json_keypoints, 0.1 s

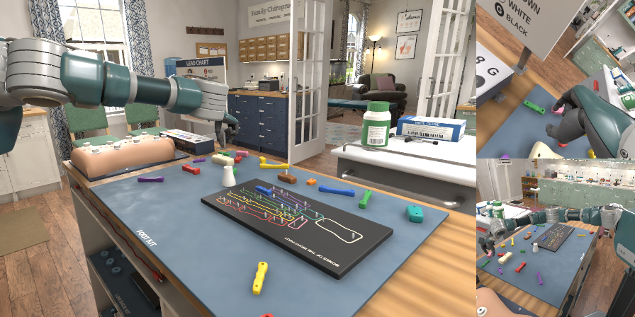R 660 -455 77, -2 0 -100, 71 -71 -1, 17, tips 15 24 124, 15 69 125, 7 43 74, -10 41 66, -22 40 59. Base. Camera -478 -523 362, 95 2 -30, 1 -100 -4
{"arm": {"points": [661.5, -455.2, 197.4, 646.3, -441.4, 77.7, 672.8, -467.8, 77.2], "thumb": [14.9, 24.1, 124.2], "index": [15.2, 69.5, 125.5], "middle": [6.6, 43.4, 73.6], "ring": [-10.2, 40.7, 65.6], "little": [-21.8, 39.5, 59.1]}, "base": [0.0, 0.0, 0.000]}

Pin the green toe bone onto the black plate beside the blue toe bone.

{"arm": {"points": [700.7, -441.3, 189.2, 686.3, -428.8, 69.3, 713.2, -454.6, 69.1], "thumb": [15.1, 24.1, 124.2], "index": [15.1, 69.2, 125.4], "middle": [6.6, 43.6, 73.1], "ring": [-10.2, 40.7, 65.8], "little": [-21.5, 39.5, 58.5]}, "base": [0.0, 0.0, -0.001]}
